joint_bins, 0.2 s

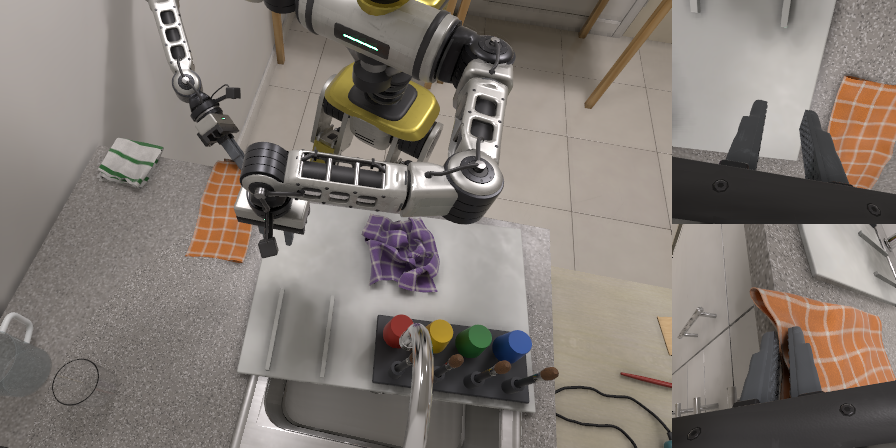R joints 82 83 -120 126 -27 20 -158, 330 -161 183, 27 85 -46, 61 22 76, 10. L joints 97 19 -88 82 96 -96 -97, 481 52 302, 0 0 -100, 34 -94 0, 30. Torso joints 428. Base. Camera 730 299 1011, -41 -22 -89, -52 85 3

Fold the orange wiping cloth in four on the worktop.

127 129 128 129 128 128 128 13 128 128 128 128 128 128 128 69 128 128 128 128
